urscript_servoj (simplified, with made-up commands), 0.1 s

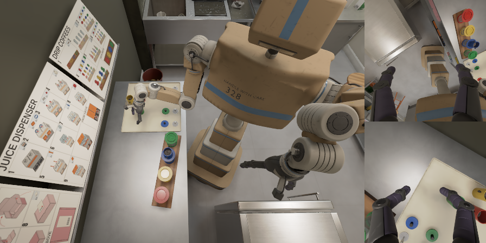R joints 13 -6 75 106 -34 -88 81, 267 -565 161, 32 -20 -93, -55 -83 -1, 63, tips 0 -40 146, 0 39 147. L joints 143 6 -121 85 -73 55 -108, 384 143 559, 0 0 -100, 0 -100 0, 126, tips 0 75 146, 0 -74 147. Torso joints 708. Base. Camera 601 -47 1134, -41 -22 -89, -47 88 0
right: servoj([0.2236, -0.0978, 1.3058, 1.8508, -0.5906, -1.5274, 1.4208])
right: rq_move(128)
right: set_thumb([0.000, -0.040, 0.146])
right: set_index([0.000, 0.039, 0.147])
left: servoj([2.5029, 0.1064, -2.1194, 1.4874, -1.2711, 0.9527, -1.8802])
left: rq_move(0)
left: set_thumb([0.000, 0.075, 0.146])
left: set_index([0.000, -0.074, 0.147])
set_torso([0.708])
set_base([0.000, 0.000, 0.0000])

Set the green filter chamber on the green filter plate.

right: servoj([0.2889, -0.0308, 1.5256, 1.7756, -0.6472, -1.5578, 1.2212])
right: rq_move(127)
right: set_index([0.000, 0.040, 0.147])
set_base([0.000, 0.000, 0.0005])
